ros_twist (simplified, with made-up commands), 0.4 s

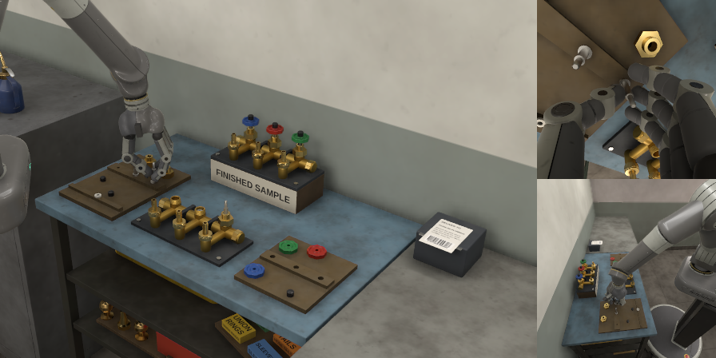R 433 355 63, 14 -3 -99, 97 -19 14, 6, tips 0 -13 174, 30 10 176, 0 16 178, -30 9 176. Base. Camera 324 -1283 917, 22 85 -48, 97 -24 2

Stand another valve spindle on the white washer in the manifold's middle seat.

twist: {linear: {x: 0.022, y: -0.053, z: 0.080}, angular: {x: 0.00, y: 0.00, z: 0.40}}
gripper: {position: 0.000}
thumb: {thumb_x: 0.000, thumb_y: 0.000, thumb_z: 0.000}
index: {index_x: 0.000, index_y: 0.000, index_z: 0.000}
middle: {middle_x: 0.000, middle_y: -0.003, middle_z: -0.002}
ring: {ring_x: 0.000, ring_y: 0.000, ring_z: 0.000}
cmd_vel: {linear: {x: 0.000, y: 0.000}, angular: {z: 0.000}}
